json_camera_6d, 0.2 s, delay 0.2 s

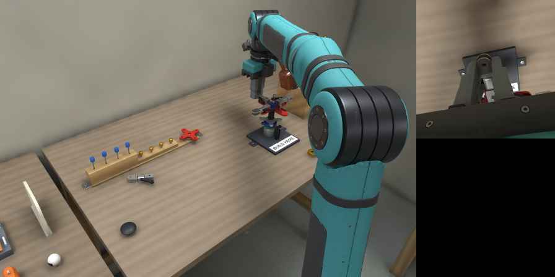R 160 -149 1090, -2 81 59, 77 -36 53, 17. Camera 1499, 2 -81 -59
{"arm": {"position": [0.160, -0.149, 1.090], "rotation": [-0.640, -0.462, 0.614, 0.768, -0.365, 0.526], "gripper": 0.017}}

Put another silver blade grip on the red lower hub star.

{"arm": {"position": [0.160, -0.146, 1.091], "rotation": [-0.640, -0.462, 0.614, 0.768, -0.366, 0.526], "gripper": 0.000}}
